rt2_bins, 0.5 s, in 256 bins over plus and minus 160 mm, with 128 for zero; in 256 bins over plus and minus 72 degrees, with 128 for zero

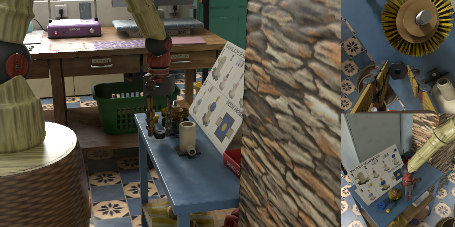R 431 359 40, 0 -1 -100, 91 -42 0, 39. Camera 229 -1057 588, 16 93 -33, 99 -17 -1

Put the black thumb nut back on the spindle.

0 131 131 213 128 128 128 201
